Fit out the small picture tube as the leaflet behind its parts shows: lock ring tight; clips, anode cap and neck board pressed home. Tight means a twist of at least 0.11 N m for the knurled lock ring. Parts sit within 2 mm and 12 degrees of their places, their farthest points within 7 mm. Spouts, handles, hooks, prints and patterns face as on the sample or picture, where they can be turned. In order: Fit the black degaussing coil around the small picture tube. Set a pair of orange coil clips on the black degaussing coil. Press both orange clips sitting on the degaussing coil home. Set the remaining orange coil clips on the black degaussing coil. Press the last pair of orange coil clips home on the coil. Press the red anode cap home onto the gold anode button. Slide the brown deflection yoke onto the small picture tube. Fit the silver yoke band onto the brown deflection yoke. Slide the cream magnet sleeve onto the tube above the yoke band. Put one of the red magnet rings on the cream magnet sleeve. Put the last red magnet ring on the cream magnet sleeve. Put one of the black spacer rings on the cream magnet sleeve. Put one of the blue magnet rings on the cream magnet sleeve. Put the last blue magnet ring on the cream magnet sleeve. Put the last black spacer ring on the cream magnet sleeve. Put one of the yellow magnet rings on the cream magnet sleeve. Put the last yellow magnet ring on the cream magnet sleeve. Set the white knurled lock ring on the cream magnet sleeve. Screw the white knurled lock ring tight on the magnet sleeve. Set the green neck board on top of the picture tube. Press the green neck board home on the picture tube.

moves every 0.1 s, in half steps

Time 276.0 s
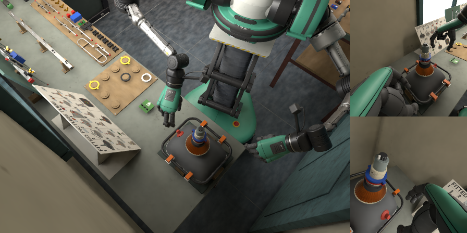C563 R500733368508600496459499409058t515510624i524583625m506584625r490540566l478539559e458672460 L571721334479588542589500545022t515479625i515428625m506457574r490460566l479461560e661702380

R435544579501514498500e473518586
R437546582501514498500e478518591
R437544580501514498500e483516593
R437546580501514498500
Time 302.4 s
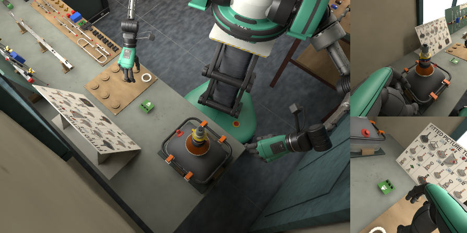C563 R454763439512599496467500405058t514510625i524583626m506583625r490540566l478539559e471673535 L571721334479588542589500545022t515479625i515428625m506457574r490460566l479461560e661702380

R450538594e530490532
R451536596
R451536596501498502500
R454534595
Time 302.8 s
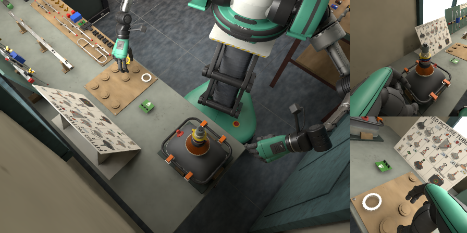C563 R445770456512599496468500405058t514510625i524583626m506583625r490540566l478539559e478674542 L571721334479588542589500545022t515479625i515428625m506457574r490460566l479461560e661702380

R459532584
R467528570
R475520549
R484512533
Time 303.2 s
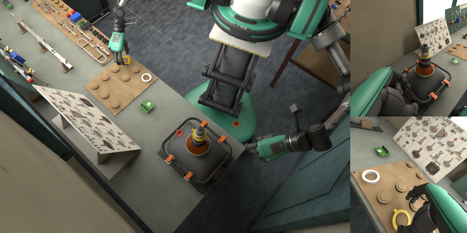C563 R437777473511599496469500405058t514510625i524583626m506583625r490540566l478539559e485681547 L571721334479588542589500545022t515479625i515428625m506457574r490460566l479461560e661702380

R491504516
hold
R500500500
hold
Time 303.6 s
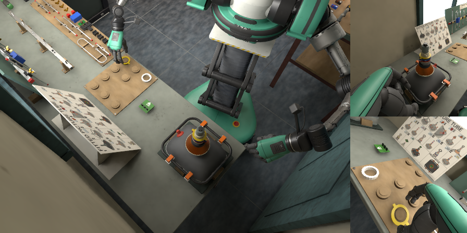C563 R436777475511599497469500405058t514510625i524583626m506583625r490540566l478539559e485682547 L571721334479588542589500545022t515479625i515428625m506457574r490460566l479461560e661702380

R502502501
R502514501
R504526501
R504532499
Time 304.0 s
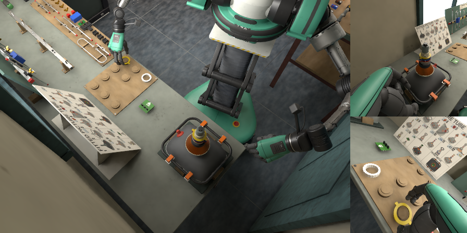C563 R436780476511599497470500405058t514510625i524583626m506583625r490540566l478539559e485683547 L571721334479588542589500545022t515479625i515428625m506457574r490460566l479461560e661702380

R502528499
R500518500
hold
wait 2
Rt501505500i500495500m500495500
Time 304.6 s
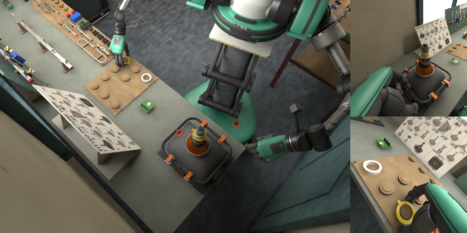C563 R436784475511599497470500405058t514510625i524583626m506583625r490540566l478539559e484686546 L571721334479588542589500545022t515479625i515428625m506457574r490460566l479461560e661702380

hold
Rm500495500
Rt500504500i500495500m500495500
Rt500504500
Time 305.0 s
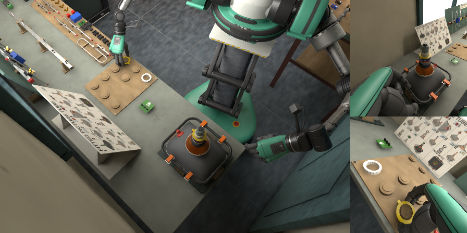C563 R436784475511599497470500405048t515515625i524578626m506578625r490540566l478539559e484686546 L571721334479588542589500545022t515479625i515428625m506457574r490460566l479461560e661702380

Rt500501500i500499500m500499500
R500492500r500500499l501500499
R501476498
R508458488498500499500r500501498
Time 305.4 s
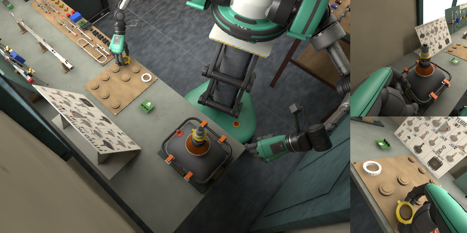C563 R436782475511599497469500405048t515514625i524577626m506577626r490540565l479539559e484684546 L571721334479588542589500545022t515479625i515428625m506457574r490460566l479461560e661702380

R518444468t500503500i500499500l500500499
R532438447
R544438427500498500500
R553442417501496498500m500498500
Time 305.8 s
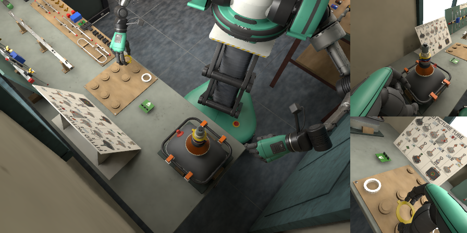C563 R441772468511599496469500405047t515515625i524577626m506578626r490541564l479539558e483675546 L571721334479588542589500545022t515479625i515428625m506457574r490460566l479461560e661702380

R556444414501496498500e474458476
R556446414499496498500
R557446412498496499500
R559446413
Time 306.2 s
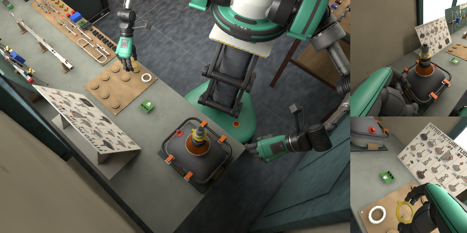C563 R453759448512599497473500404047t515515625i524577626m506577626r490541564l479539558e477668540 L571721334479588542589500545022t515479625i515428625m506457574r490460566l479461560e661702380

R560446413499498498500
R558448415499498498500e468520472
R556448414500498500500e462530464
R556448414500498500500
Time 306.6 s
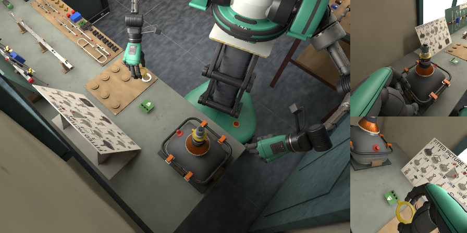C563 R465748430512599497474500403047t515515625i524577626m506577626r490541564l479539558e470670534 L571721334479588542589500545022t515479625i515428625m506457574r490460566l479461560e661702380

R556448414500496500500
R559448413498496499500
R559448413
R558448415500498500500
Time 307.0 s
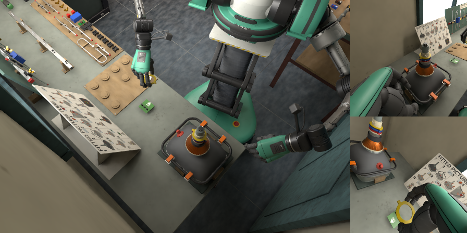C563 R476738412512599497476500403047t515515625i524577626m506577626r490541564l479539558e461676520 L571721334479588542589500545022t515479625i515428625m506457574r490460566l479461560e661702380

R556450414500496500500
R556450414
R558450415498496499500
R558450415e486508383
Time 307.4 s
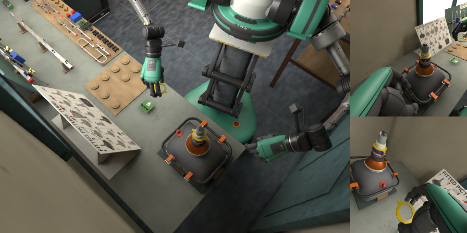C563 R488728394512599497478500402047t515515625i524577626m506577626r490541564l479539558e454681498 L571721334479588542589500545022t515479625i515428625m506457574r490460566l479461560e661702380

R559450413500498500500
R559450413500498500500
R560452413500496500500
R560452415
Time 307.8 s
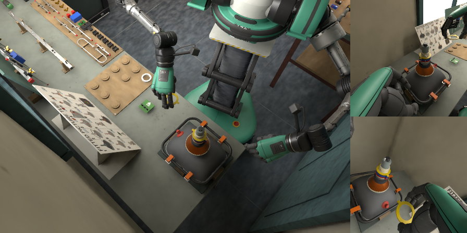C563 R498719378512599498480500402047t515515625i524577626m506577626r490541564l479539558e454681473 L571721334479588542589500545022t515479625i515428625m506457574r490460566l479461560e661702380

R560454415498496499500
R560456413498496499500e538480398
R561458411
R561470418498498499500
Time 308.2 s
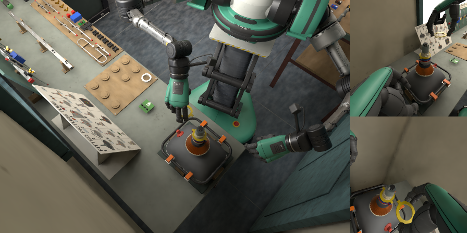C563 R511709360512599498483500402047t515515625i524577626m506577626r490541564l479539558e462678451 L571721334479588542589500545022t515479625i515428625m506457574r490460566l479461560e661702380

R557488431498496499500
R546502449
R531508465
R518508480
